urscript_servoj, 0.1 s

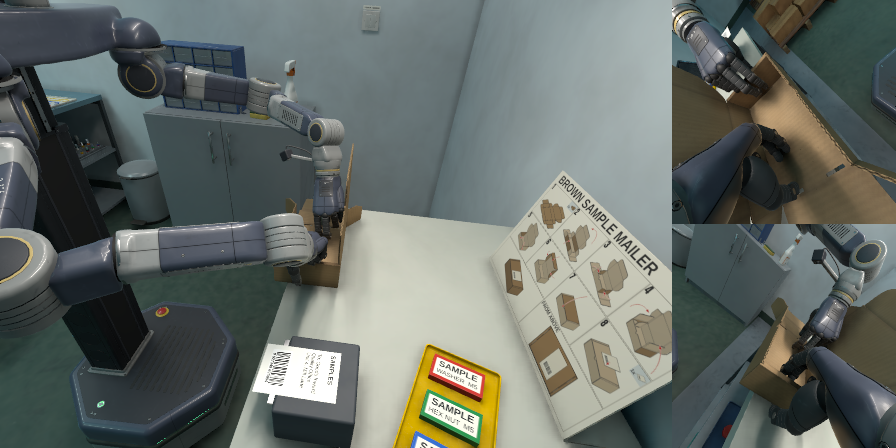R joints 44 73 -89 69 116 -64 -73, 536 -130 836, 5 14 -99, 6 99 14, 36, tips 15 21 124, 24 72 126, 6 73 125, -10 40 66, -21 39 59. L joints 21 78 -88 63 91 -66 -53, 571 58 828, 14 25 -96, -2 97 25, 41, tips 15 -21 125, 25 -80 126, 6 -73 126, -10 -40 66, -22 -39 60. Torso joints 517. Base. Camera 625 -649 1319, -3 83 -56, 99 8 6
servoj([0.7595, 1.2723, -1.5602, 1.2048, 2.0246, -1.1122, -1.2811]) # right
rq_move(159) # right
set_thumb([0.015, 0.021, 0.124]) # right
set_index([0.024, 0.072, 0.126]) # right
set_middle([0.006, 0.073, 0.125]) # right
set_ring([-0.010, 0.040, 0.066]) # right
set_little([-0.021, 0.039, 0.059]) # right
servoj([0.3659, 1.3613, -1.5446, 1.1055, 1.5908, -1.1435, -0.9254]) # left
rq_move(147) # left
set_thumb([0.015, -0.021, 0.125]) # left
set_index([0.025, -0.080, 0.126]) # left
set_middle([0.006, -0.073, 0.126]) # left
set_ring([-0.010, -0.040, 0.066]) # left
set_little([-0.022, -0.039, 0.060]) # left
set_torso([0.517])
set_base([0.000, 0.000, 0.0000])

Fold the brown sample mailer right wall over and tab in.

servoj([0.7516, 1.2878, -1.5710, 1.2069, 2.0194, -1.1129, -1.2244]) # right
rq_move(158) # right
set_thumb([0.015, 0.022, 0.124]) # right
set_index([0.024, 0.072, 0.125]) # right
set_ring([-0.010, 0.040, 0.067]) # right
servoj([0.3526, 1.4296, -1.5403, 1.1526, 1.6042, -1.1900, -0.8427]) # left
rq_move(123) # left
set_thumb([0.015, -0.021, 0.124]) # left
set_index([0.027, -0.097, 0.125]) # left
set_middle([0.006, -0.073, 0.125]) # left
set_little([-0.021, -0.039, 0.060]) # left
set_base([0.000, 0.000, 0.0001])
